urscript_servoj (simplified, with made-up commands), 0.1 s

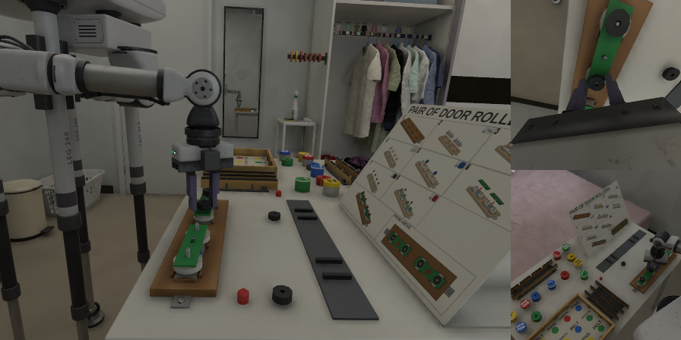R joints 99 94 -91 121 -87 87 -114, 563 -260 55, 0 0 -100, 70 71 0, 33. Torso joints 552. Base. Camera 792 -794 274, -22 94 -25, 97 23 4
servoj([1.7340, 1.6387, -1.5939, 2.1163, -1.5248, 1.5191, -1.9867])
rq_move(179)
set_torso([0.552])
set_base([0.000, 0.000, 0.0000])

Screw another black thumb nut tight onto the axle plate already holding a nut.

servoj([1.7345, 1.6335, -1.5910, 2.1171, -1.5290, 1.5231, -2.5223])
rq_move(255)
